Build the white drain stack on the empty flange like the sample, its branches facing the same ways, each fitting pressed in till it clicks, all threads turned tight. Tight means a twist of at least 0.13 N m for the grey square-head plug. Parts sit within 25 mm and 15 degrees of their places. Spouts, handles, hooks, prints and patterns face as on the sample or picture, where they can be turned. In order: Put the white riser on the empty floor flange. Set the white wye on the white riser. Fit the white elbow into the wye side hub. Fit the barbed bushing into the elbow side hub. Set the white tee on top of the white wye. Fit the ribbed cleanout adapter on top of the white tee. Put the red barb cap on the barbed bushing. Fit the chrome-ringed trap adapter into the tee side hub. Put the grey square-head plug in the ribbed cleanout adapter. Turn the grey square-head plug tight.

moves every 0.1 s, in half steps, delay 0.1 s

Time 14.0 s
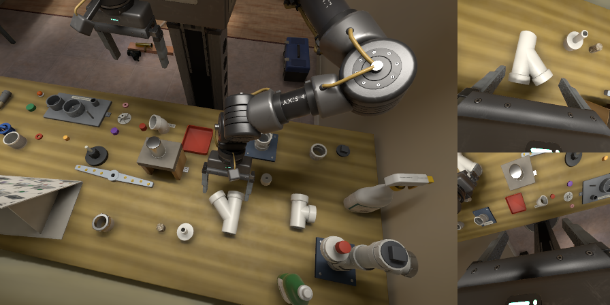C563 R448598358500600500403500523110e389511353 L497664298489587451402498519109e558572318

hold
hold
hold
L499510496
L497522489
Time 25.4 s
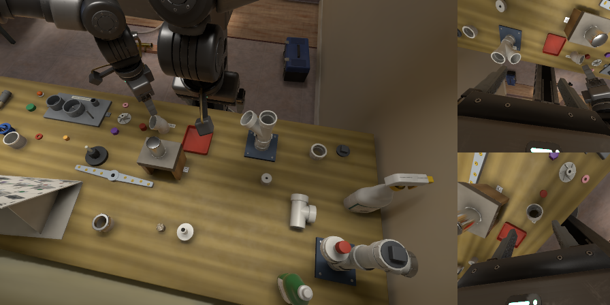C563 R438644361500600500445500584072e387549340 L490605331507595530402500521104e543517322

R491560502500528500500 L415508477461500508500
R496542501500520500500 L438508485469500508500
R500526500500512500500 L463506490480500507500
R502512501500506500500 L487504494489500503500
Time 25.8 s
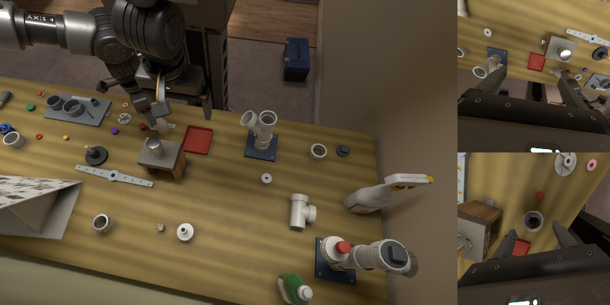C563 R436655361500600500461500592072e386560340 L474606327502600507402501521104e530513322

hold
L500500500498500499500
hold
hold
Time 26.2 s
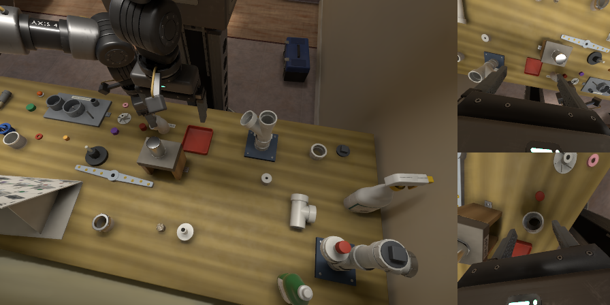C563 R436658361500600500464500593072e386562340 L472607326500600500402500520104e528513322

hold
hold
hold
hold
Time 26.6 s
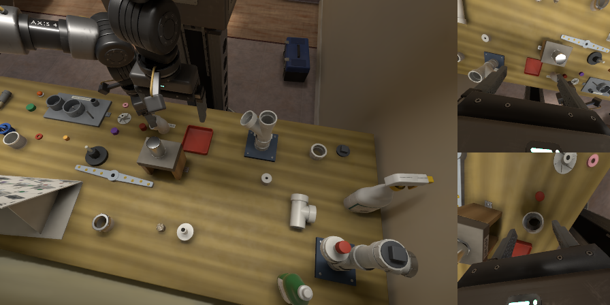C563 R436657361500600500464500593072e386562340 L471607326500600500402500520104e528513322

L500500500
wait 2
R502512501500502500500 L502500501
R502526501500504500500
R502544501500506500500
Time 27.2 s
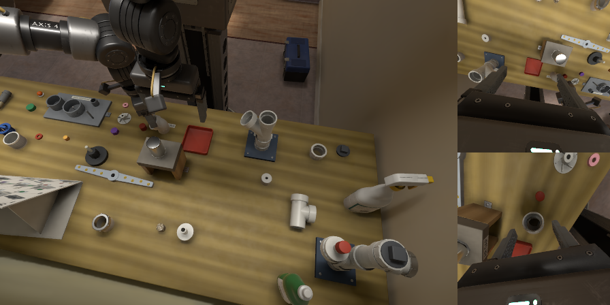C563 R436659361500600500465500594072e386562340 L472607326500600500402500520104e528513322

R502556501
R500552500e507540504
R500538500
R500518500 L500500500
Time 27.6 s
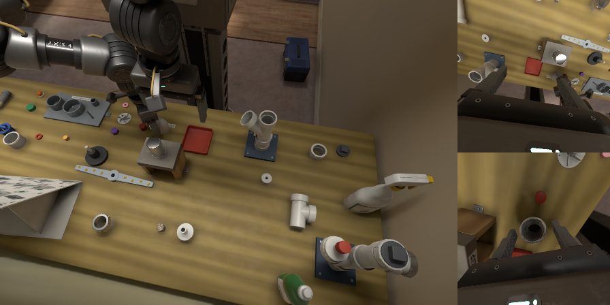C563 R436668362500600500467500594072e387570340 L472607326500600500402500520104e528513322

hold
hold
R500500500500502500465
hold
hold
